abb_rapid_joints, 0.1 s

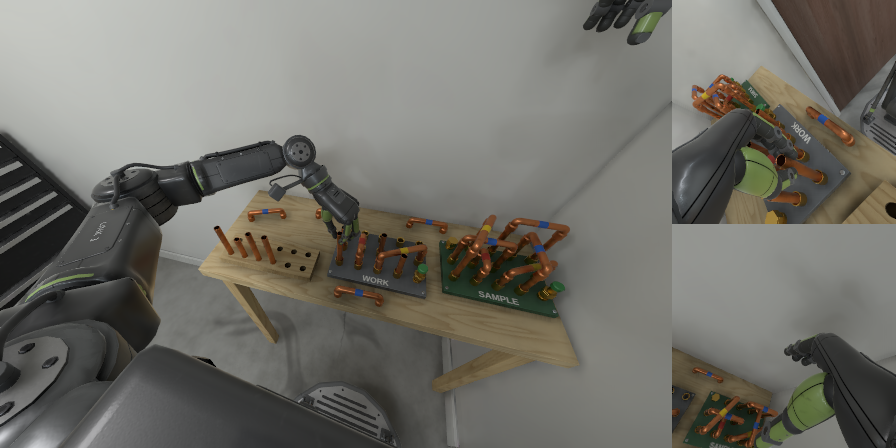R joints 129 26 -82 60 -94 99 -144, 551 -181 522, 0 0 -100, 100 -4 0, 96, tips 15 -12 123, 21 106 124, 4 106 125, -13 107 122, -28 104 102. L joints 77 48 -79 96 115 -70 -58, 441 132 121, -1 -4 -100, 19 98 -4, 7, tips 15 -34 124, 25 -55 126, 6 -58 125, -10 -43 56, -22 -42 51. Torso joints 457. Base. Camera 99 26 559, 64 22 -74, 32 -95 0
T_ROB_R: MoveAbsJ [128.7,25.8,-82.0,60.2,-94.1,99.3,-144.2], vmax, fine, tool0;
T_ROB_R: g_MoveTo 96.0;
T_ROB_R: Set_thumb [15.0,-12.0,123.1];
T_ROB_R: Set_index [21.1,105.6,124.2];
T_ROB_R: Set_middle [4.0,106.3,125.3];
T_ROB_R: Set_ring [-12.5,106.7,121.6];
T_ROB_R: Set_little [-28.1,104.4,102.2];
T_ROB_L: MoveAbsJ [77.4,47.8,-78.8,96.4,114.6,-70.2,-58.5], vmax, fine, tool0;
T_ROB_L: g_MoveTo 7.3;
T_ROB_L: Set_thumb [14.6,-34.1,124.2];
T_ROB_L: Set_index [24.5,-55.1,125.7];
T_ROB_L: Set_middle [6.4,-57.7,124.9];
T_ROB_L: Set_ring [-10.4,-43.2,55.7];
T_ROB_L: Set_little [-21.9,-41.7,51.1];
Set_torso [456.5];
Set_base [0.0,0.0,0.0];

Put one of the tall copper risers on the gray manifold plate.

T_ROB_L: MoveAbsJ [77.1,47.8,-78.9,96.3,114.3,-70.0,-58.8], vmax, fine, tool0;
T_ROB_L: g_MoveTo 0.0;
T_ROB_L: Set_thumb [15.8,-45.5,121.0];
T_ROB_L: Set_index [22.5,-48.0,122.7];
T_ROB_L: Set_middle [6.1,-52.5,122.6];
T_ROB_L: Set_ring [-10.6,-43.5,55.5];
T_ROB_L: Set_little [-21.5,-41.6,51.1];
Set_base [0.1,0.0,0.0];
